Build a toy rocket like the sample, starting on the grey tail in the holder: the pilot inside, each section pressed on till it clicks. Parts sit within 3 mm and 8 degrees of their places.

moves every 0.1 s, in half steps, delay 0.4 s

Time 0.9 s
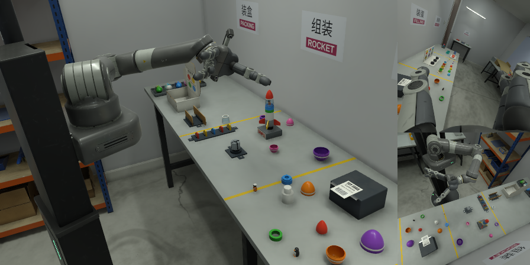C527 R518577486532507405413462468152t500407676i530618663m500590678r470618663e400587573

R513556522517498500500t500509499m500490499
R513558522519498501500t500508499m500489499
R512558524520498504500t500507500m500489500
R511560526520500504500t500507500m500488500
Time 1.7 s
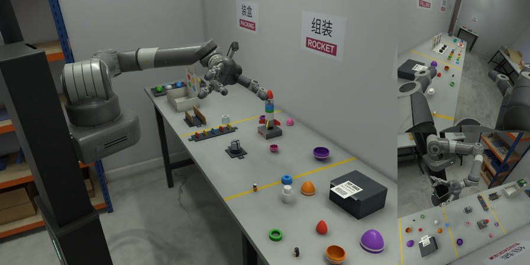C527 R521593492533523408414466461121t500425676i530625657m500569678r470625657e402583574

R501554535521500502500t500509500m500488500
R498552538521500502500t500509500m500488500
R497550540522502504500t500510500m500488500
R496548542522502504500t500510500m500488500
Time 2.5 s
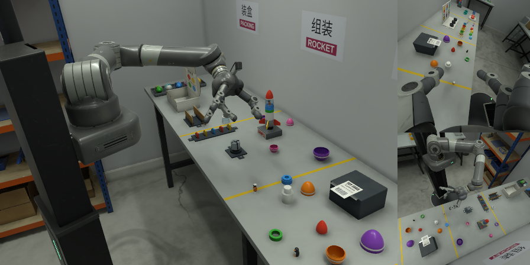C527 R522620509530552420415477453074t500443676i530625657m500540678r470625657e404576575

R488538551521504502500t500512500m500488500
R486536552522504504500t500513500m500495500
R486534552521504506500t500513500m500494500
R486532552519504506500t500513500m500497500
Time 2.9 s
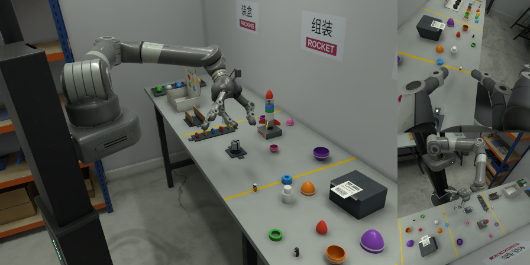C527 R520631519527564428414482452049t500454676i530625657m500526678r470625657e404572575

R484530556520504504500t500514500
R481526557520504504500t500513500
R480522556520504504500t500509497i500499501m500487495r500499501
R480520556519504506500t500504499i500500499m500499500r500500499
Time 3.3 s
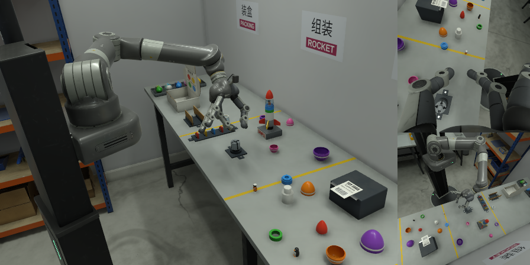C527 R517639531523575438413487452026t500468676i530625657m500517678r470625657e404568575

R479518558519504506500t500503500m500502501
R478516560519504506500m500506502
R478514560519504506500i500505496r500505496
R476510559517506505500t500501500i500505496r500505496
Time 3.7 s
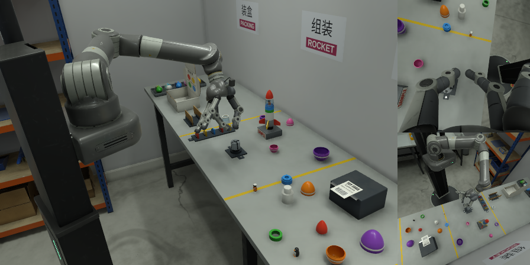C527 R513645544519584448412491453006t500481676i530624657m500510676r470624657e404564575

R476508559517506505500
R476506559519504507500
R474502559519504507500
R474498559517506505500
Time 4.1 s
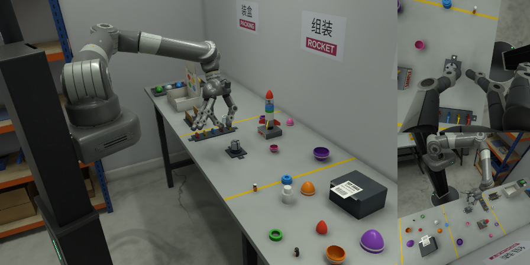C527 R508648558514591460411494455009t500482676i530621660m500514678r470621660e403560574

R474496561517506505500
R474494561517504507500
R474492559517504507500
R473492558517506507500
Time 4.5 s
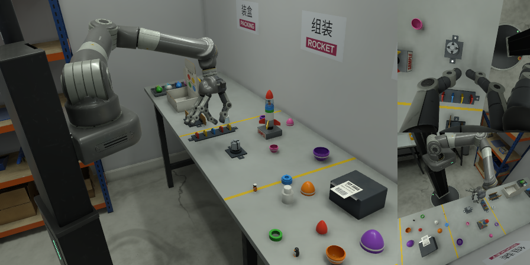C527 R502649571509596472409496458009t500483676i530625657m500515678r470625657e403556574

R472490560517506507500
R473496558517504507500
R473510556517504507500
R480528546515504506500
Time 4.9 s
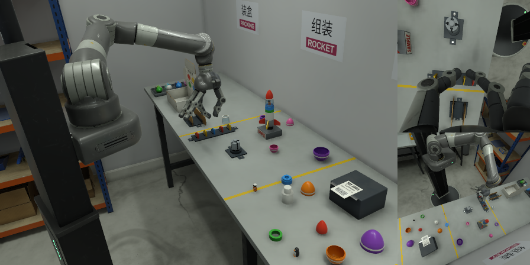C527 R496648585504599484408497462009t500483676i530625657m500515678r470625657e402552573

R486548531509502504500
R491554516506502502500
R498548506e504534506
R500532500e505524504
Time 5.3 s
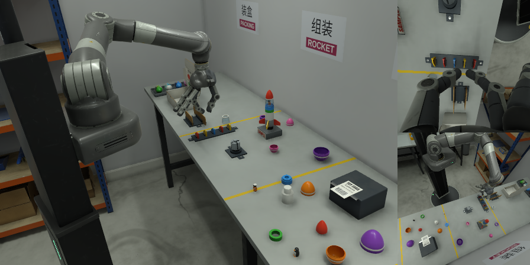C527 R490649598499600495406497465009t500483676i530625657m500515678r470625657e401550572

Re499512502
hold
hold
R501504498
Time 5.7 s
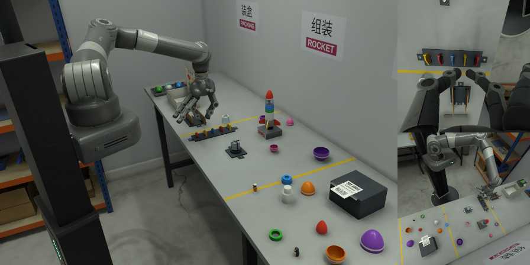C527 R488660601497600498406497466009t500483676i530625657m500515678r470625657e402556574

R497520497
R494538493
R495548491
R494550493
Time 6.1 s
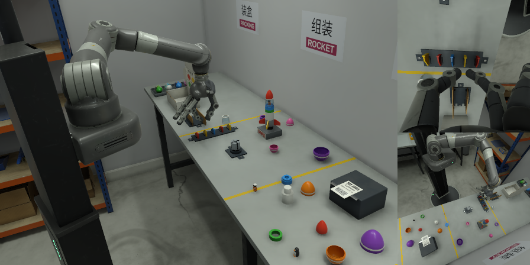C527 R488660601497600499406497466009t500483676i530625657m500515678r470625657e402557574

R497546497
R500536500
R500520500
hold
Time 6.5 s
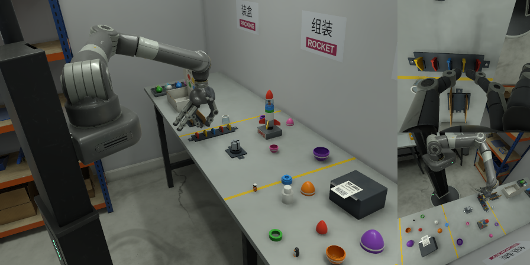C527 R487669600497600499406497466009t500483676i530625657m500515678r470625657e402561574

hold
R500500500
hold
Rt500504500m500496500
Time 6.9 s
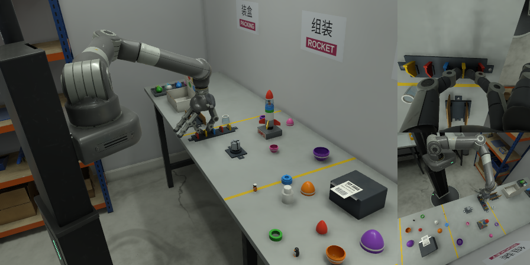C527 R487675600497600499406497466008t500483676i530625657m500514678r470625657e403566575

Rt500505500
Rt500505500m500495500
Rt500505500m500495500
Rt500505498i500499501m500492497r500499501
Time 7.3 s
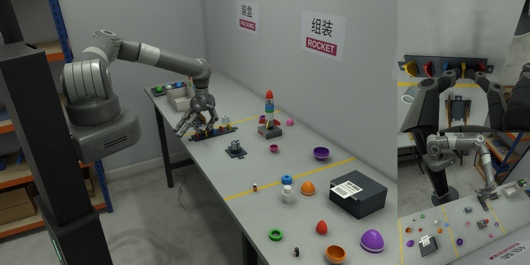C527 R487676600497600499406497466008t500483676i530625657m500514678r470625657e403566575

Rt500517491i500496503m500474486r500496503
Rt500527484i500493506m500460473r500493506
Rt500530482i500493506m500456469r500493506
R501496498i500492506m500456469r500492506
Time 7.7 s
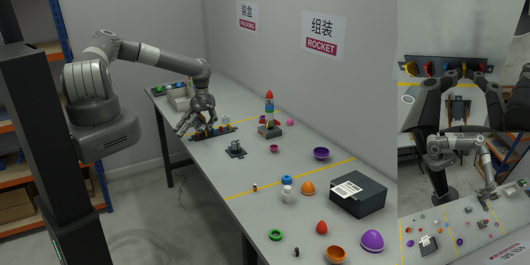C527 R487675600497600499406497466001t500487676i530625657m500511679r470625657e403566575

R501480498i500492506r500492506
R501460498i500492506r500492506
R504440489499490502500i500492505r500492505
R512432477497476501500i500492505r500492505
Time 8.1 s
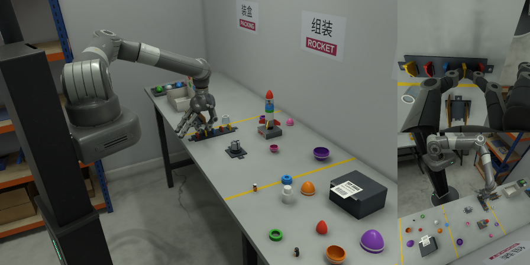C527 R487675600497600499406497466000t500489675i530619661m500509677r470619661e403566575

R525446458497458501500i500492505r500492505e517448494
R532468442497442503500i500492505r500492505e530456495
R536484437495436502500
R536488437496434500500
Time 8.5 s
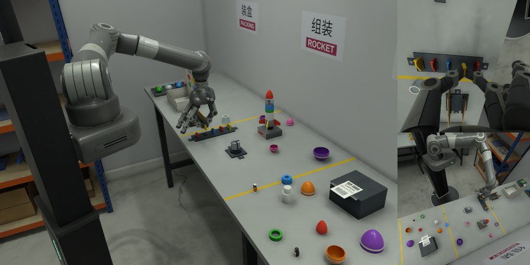C527 R488665598497600499408497461000t500489675i530609669m500509677r470609669e402560574

R534490436495434502500
R535490434495434502500
R537490435496436500500
R534490436496436500500
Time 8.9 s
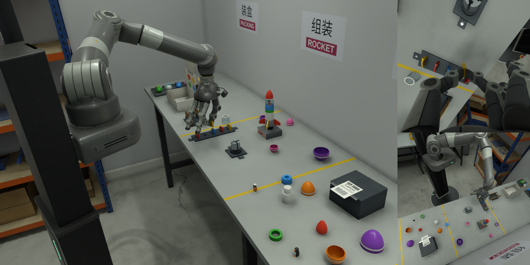C527 R495659586497600495433494426000t500489675i530600674m500509677r470600674e408549573

R534490436495436502500
R534492436495436502500
R532502442497440501500e539472483
R525516449497450501500
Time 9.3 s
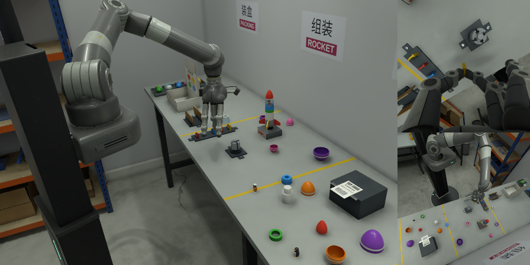C527 R503657571500600491478491403000t500489675i530599675m500509677r470599675e416540570

R516528470497470501500
R506532490498488499500
R501520498
hold
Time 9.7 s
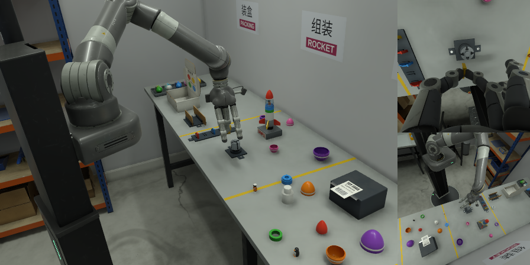C527 R510657558503599489524489404000t500489675i530599675m500509677r470599675e426531566

R501500498500500500500
hold
hold
hold
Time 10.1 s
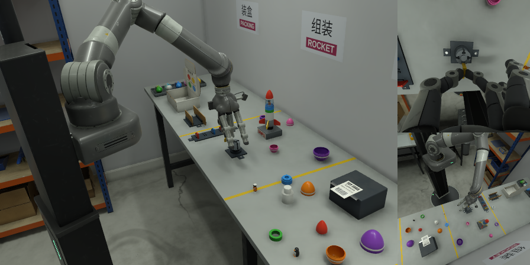C527 R511662555504599488534488407000t500489675i530599675m500509677r470599675e430533566

R500504500
R500510500501500503500
R500510500
R500508500
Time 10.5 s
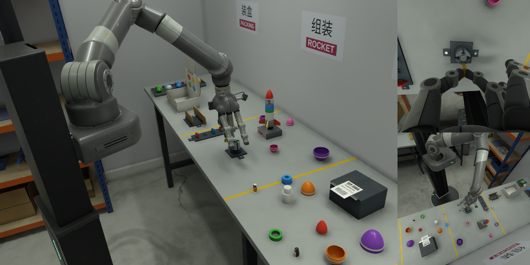C527 R511662555504599488534488407000t500489675i530599675m500509677r470599675e430533566

R500508500
R500508500
R500506500
hold
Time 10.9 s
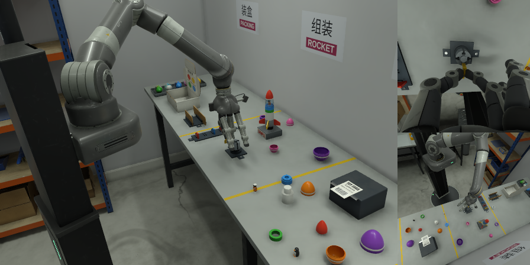C527 R511663555503599489534488407000t500489675i530599675m500509677r470599675e431534566

hold
R500512500
R500524500
R500526500
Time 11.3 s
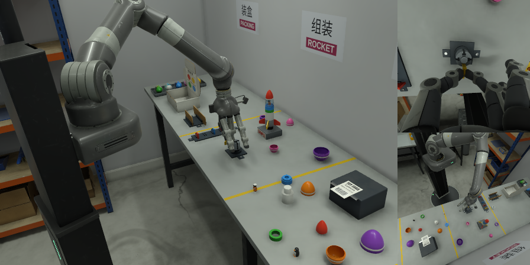C527 R511665555503599489534489407000t500489675i530599675m500509677r470599675e432535566

R500524500
R500514500
R501504498
hold
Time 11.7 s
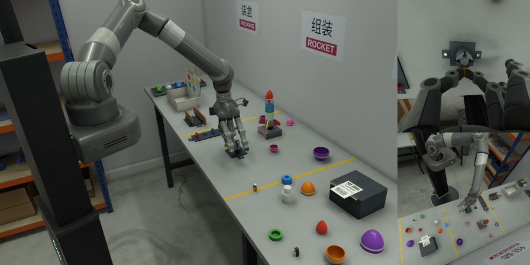C527 R511668555503599489534488407000t500489675i530599675m500509677r470599675e433536567

hold
R500502500t500522489m500464479
Rt500508497m500487495
R500502500t500499500m500501500
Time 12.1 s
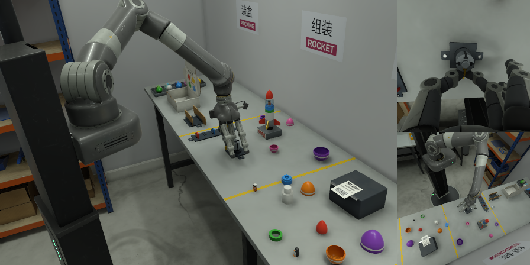C527 R511671555503599489534489407000t500489675i530599675m500509677r470599675e434539567

Rt500498500m500502500
Rt500497499m500503499
Rt500496499m500503499
hold
R500496500t500499500i500503498m500501500r500503498
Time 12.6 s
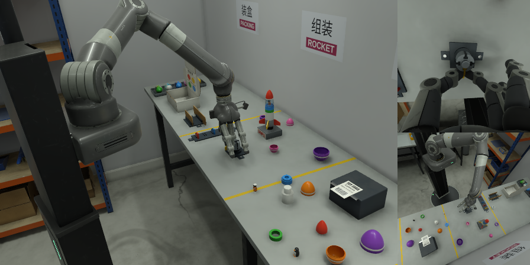C527 R511671555503599489534489407000t500488675i530599675m500511678r470599675e434539567

R500478500t500499501i500513492m500500501r500513492
R500458500500498500500t500499501i500519488m500500501r500519488
R498440506499484502500i500519487r500519487
R497434512500468504500
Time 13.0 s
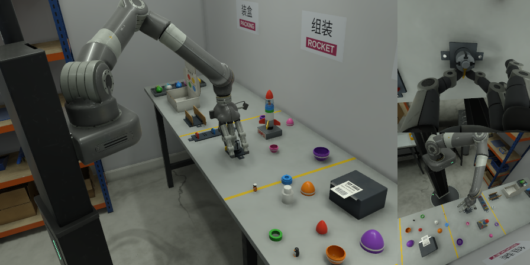C527 R511671555503599489534489407006t500485674i530599675m500514677r470599675e434539568

R499454519500450504500i500508493r500508493
R499484523500436506500m500501500e507472483
R498498527499430508500i500503497r500503497
R498500527499430508500i500505496r500505496
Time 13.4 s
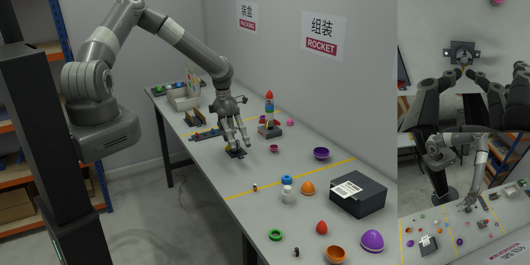C527 R511663556503599489539489409008t500484675i530616664m500514678r470616664e432533566

R499500525500432506500
R497502525500432506500i500504496r500504496
R498502527500430506500i500501499r500501499
R498502527500430506500
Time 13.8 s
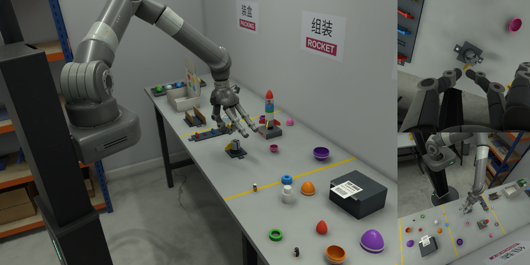C527 R511657560504599490571491430008t500484675i530621660m500515678r470621660e433525561

R496502526500432506500
R498500527501432507500e520490487
R499500525500430506500
R497502525500430506500
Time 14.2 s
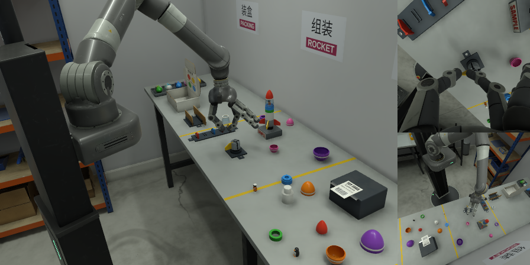C527 R510657567503600492598495483009t500484675i530625657m500515678r470625657e438520557

R496502526500432506500
R498500527502432505500
R498500527502432505500
R499502525500430504500
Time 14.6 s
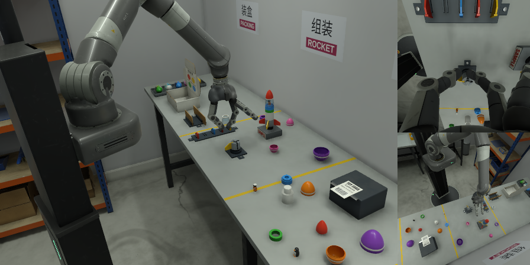C527 R510658572503600493596500529009t500484675i530625657m500515678r470625657e443518554

R499502525500430504500
R496502526500430504500
R497500525502432505500e519502490
R499500525502432505500
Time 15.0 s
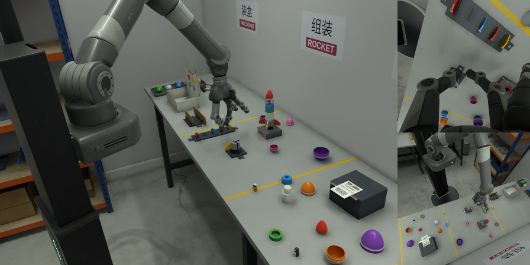C527 R509658578502600494562503578009t500484675i530625657m500515678r470625657e448517551

R499502525500432504500
R498502527501430503500
R496502526503430503500
R498500527503430503500
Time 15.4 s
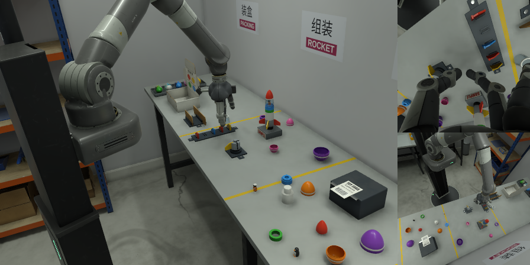C527 R508658584501600496512504599009t500484675i530625657m500515678r470625657e453517548

R499502525501432503500
R499502525501432503500
R496502526503430503500
R499500525503430503500
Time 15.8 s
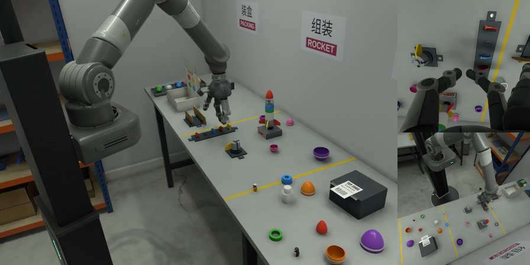C527 R508659590500600497459503591009t500484675i530625657m500515678r470625657e458518546

R499502525503432503500e519514497
R498502527503432503500
R496502526503430503500
R498502527503432503500
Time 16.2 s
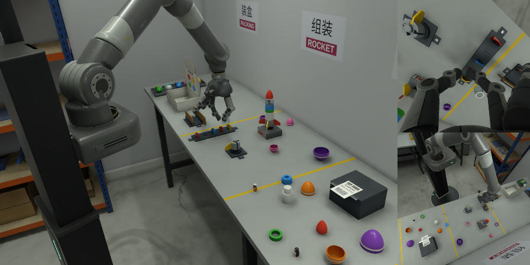C527 R507659596499600498418501557009t500484675i530625657m500515678r470625657e463520544

R499516523501436503500
R498530521502444501500
R497538512502466501500
R500534506502486501500
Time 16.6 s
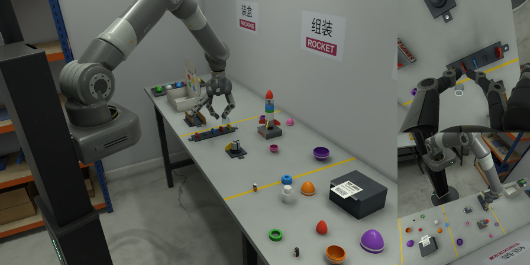C527 R506660602498600499400498507009t500484675i530625657m500515678r470625657e468523543

R500522500
R500508500
hold
hold
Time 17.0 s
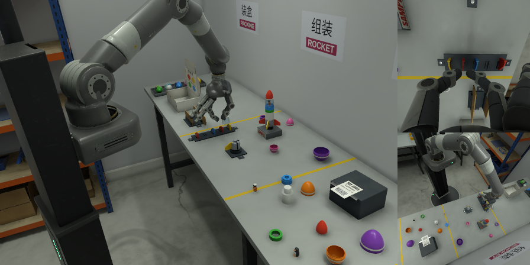C527 R506665606497600498405497468009t500484675i530625657m500515678r470625657e472530543

R499514502
R497530501
R497534501
R500530500
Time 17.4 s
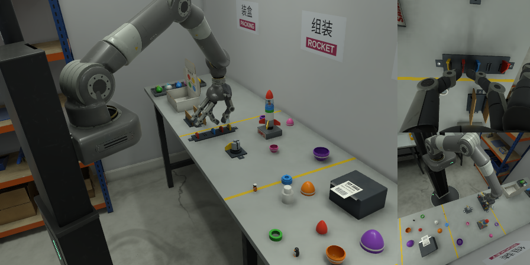C527 R506668606497600499406497466009t500484675i530625657m500515678r470625657e473532544

R500518500
hold
hold
hold
